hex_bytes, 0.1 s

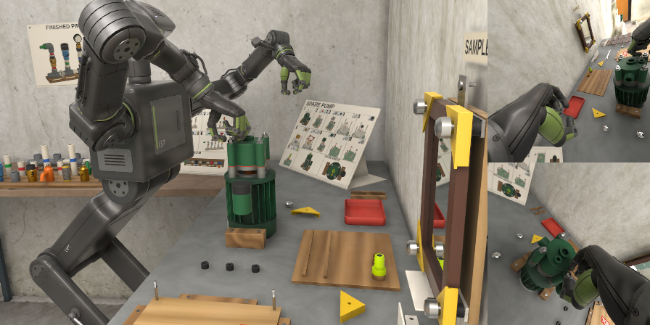R -45 229 1080, 0 100 1, 100 0 2, 7, tips 18 31 107, 18 63 108, 6 43 74, -10 40 66, -22 39 59. L 143 149 1369, -9 97 -24, -57 15 81, 8, tips 18 -30 106, 18 -64 108, 6 -44 74, -10 -40 66, -22 -39 60. Base. Camera 487, -1 25 97, 100 5 0

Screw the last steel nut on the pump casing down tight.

7FC8067FB8158015EBEC8800800800800800800800800800800800800800800800800800800800800800E8E800800800800800800800800800800800800800800800800800800
